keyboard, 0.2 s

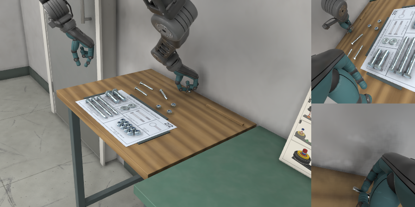R 165 554 1189, 9 100 2, 98 -9 18, 0, tips 18 36 106, 19 53 108, 6 43 70, -10 40 61. L -265 439 1163, -9 100 0, -99 -9 -6, 4, tips 15 -33 124, 16 -61 126, 6 -44 74, -10 -40 66. Base. Camera 568, 3 46 89, 100 -5 0

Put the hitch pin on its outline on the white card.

R> a3 r8 s7 e6 j1 middle 0 0 -2 ring 0 1 -2
